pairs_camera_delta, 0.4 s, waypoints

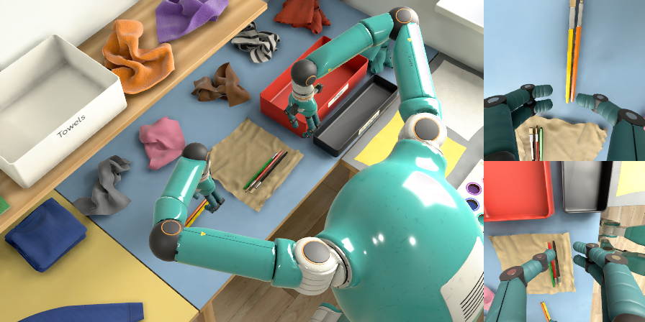R 177 -99 1862, 5 58 81, 76 51 -41, 27, tips 0 -22 146, 12 21 147, -12 21 147. L -113 120 1825, 3 56 82, -81 -47 35, 31, tips 0 25 129, 12 -24 131, -12 -24 131. Base. Camera 1614, -4 -57 -82

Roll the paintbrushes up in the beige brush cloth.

R: position x=+0 y=+0 z=+0 grip=+1 thumb thumb_x=+0 thumb_y=+0 thumb_z=+0 index index_x=+0 index_y=+0 index_z=+0 middle middle_x=+0 middle_y=+0 middle_z=+0 | L: position x=-37 y=+41 z=+7 rotation rx=+0.2 ry=-0.2 rz=-0.3 grip=+1 thumb thumb_x=+0 thumb_y=+0 thumb_z=+0 index index_x=+0 index_y=+0 index_z=+0 middle middle_x=+0 middle_y=+0 middle_z=+0
